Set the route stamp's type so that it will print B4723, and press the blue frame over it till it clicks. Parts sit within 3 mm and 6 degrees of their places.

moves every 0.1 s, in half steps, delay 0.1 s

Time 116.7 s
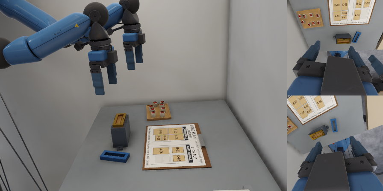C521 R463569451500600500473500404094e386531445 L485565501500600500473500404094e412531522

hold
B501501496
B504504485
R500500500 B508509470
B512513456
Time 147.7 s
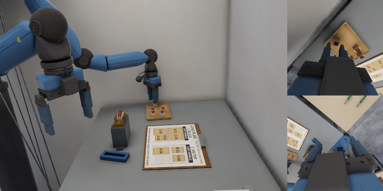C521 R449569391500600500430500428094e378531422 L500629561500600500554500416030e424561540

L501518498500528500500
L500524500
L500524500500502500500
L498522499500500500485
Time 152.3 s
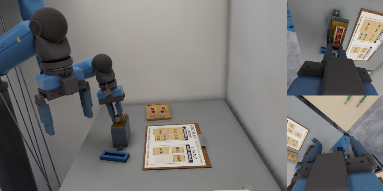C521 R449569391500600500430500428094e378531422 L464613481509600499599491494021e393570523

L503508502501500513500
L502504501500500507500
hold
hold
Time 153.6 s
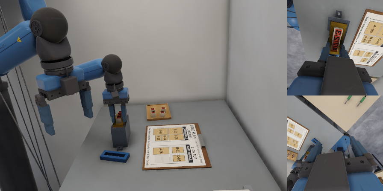C521 R449569391500600500430500428094e378531422 L465615482500600500600500494034e397569522

L501468503501500498496
L518464519
L537470539500498500500
L557490559
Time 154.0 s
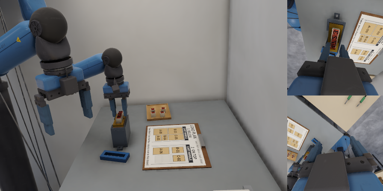C521 R449569391500600500430500428094e378531422 L467609484500600500600500494032e398569521

L571510574500496500500
L575522579500494500500
L577526580
L575530579503496499500
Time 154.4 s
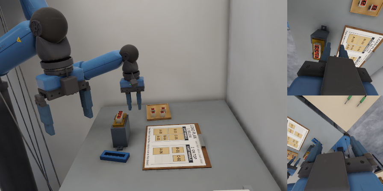C521 R449569391500600500430500428094e378531422 L482611500500600499600500498030e406568522

L573534578503494499500
L573536575
L569538573500496500500
L562540565499494497500
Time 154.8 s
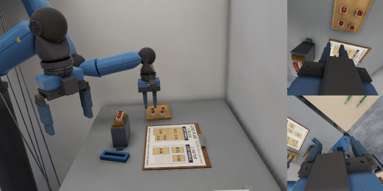C521 R449569391500600500430500428094e378531422 L500620519499600500600501501030e421563526

L553538554
L537536539501498498500
L525530524
L511518509501498498500
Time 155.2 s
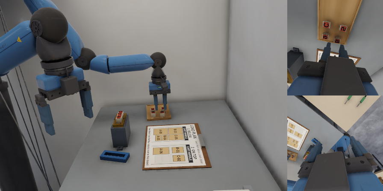C521 R449569391500600500430500428094e378531422 L509627528500600500600500504030e429559528

L503504502
L500500500500500500500
hold
hold
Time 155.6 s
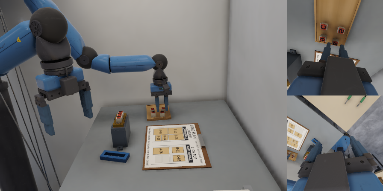C521 R449569391500600500430500428094e378531422 L510629529500600500600500504030e431558529

L499508502500498500500
L499516502500494500500
L499522502
L500526500
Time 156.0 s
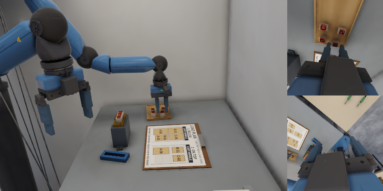C521 R449569391500600500430500428094e378531422 L510631529500600500600500507030e431558529

L498522499
L500512500500500500485
L500506500
hold
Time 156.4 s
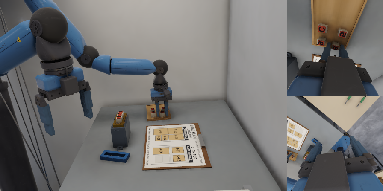C521 R449569391500600500430500428094e378531422 L510635529499600500600501507030e432557529

hold
hold
L499498502
L499494502
L500478500500500500490
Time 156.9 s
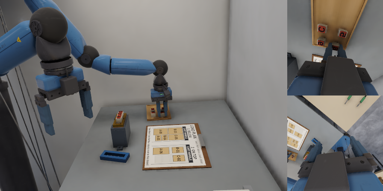C521 R449569391500600500430500428094e378531422 L510635529500600500600500507021e432557529

L497460498
L484446484
L470438466501502498500
L449440442499504497500
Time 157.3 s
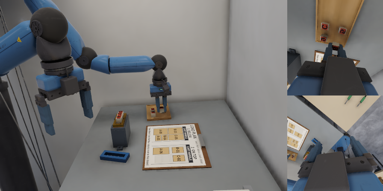C521 R449569391500600500430500428094e378531422 L508626527500600500600500507021e426560528

L431446423499504497500
L423448413499504494500
L423450413500504493500
L423454413499506494500
